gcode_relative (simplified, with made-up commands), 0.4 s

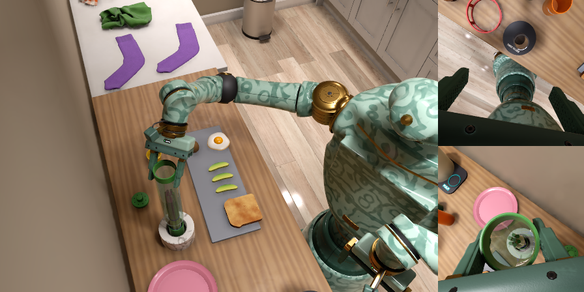R 569 -356 354, 52 32 -79, 50 -86 -2, 59. L 391 132 364, 0 0 -100, 0 -100 0, 110. Base. Camera 799 119 1196, -39 -44 -81, -76 65 1

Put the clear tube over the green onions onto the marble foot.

T1 G91 G1 X-0.3 Y-0.2 Z-13.8 A0.0 B0.0 C0.0 S53.0
